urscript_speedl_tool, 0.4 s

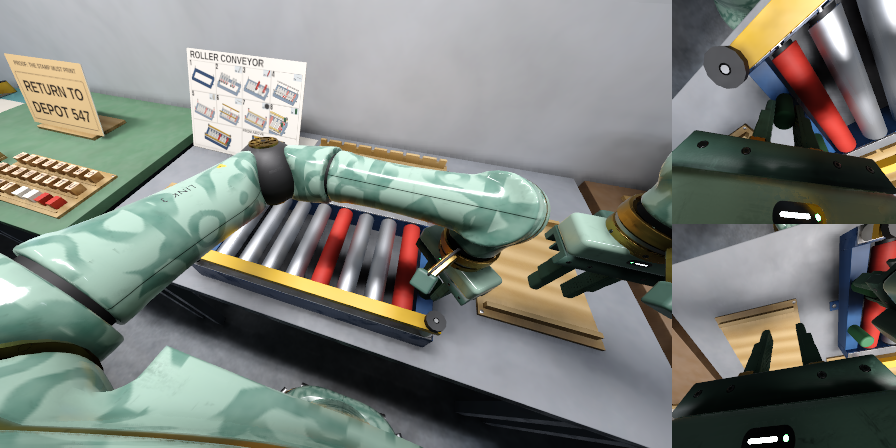R 320 313 134, 1 100 1, -95 1 30, 33. L 175 391 165, 0 100 1, -38 -1 93, 25. Base. Head 17 52. Camera 469, 0 78 62, 100 0 0

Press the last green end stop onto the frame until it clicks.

speedl(in_tool([0.000, 0.000, 0.000, 0.00, 0.00, 0.00]), a=5) # right
rq_move(178) # right
speedl(in_tool([-0.001, 0.000, 0.025, 0.00, 0.00, 0.00]), a=5) # left
rq_move(255) # left
set_base([0.000, 0.000, 0.000])
set_head([0.00, 0.00])
